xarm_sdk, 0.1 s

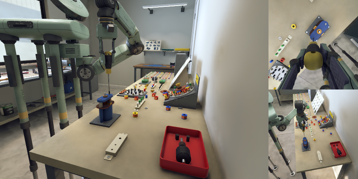R 408 -280 286, 1 0 -100, -94 -35 -1, 31. Base. Camera 509 -975 331, 3 96 -26, 100 -3 1
arm.set_servo_cartesian([407.7, -280.2, 286.4, -179.7, -0.2, -69.3])
arm.set_gripper_position(218)
base.move(0.0, 0.0, 0.0)

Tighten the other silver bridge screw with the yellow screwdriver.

arm.set_servo_cartesian([409.8, -280.9, 295.7, -179.9, 0.1, -66.0])
arm.set_gripper_position(152)
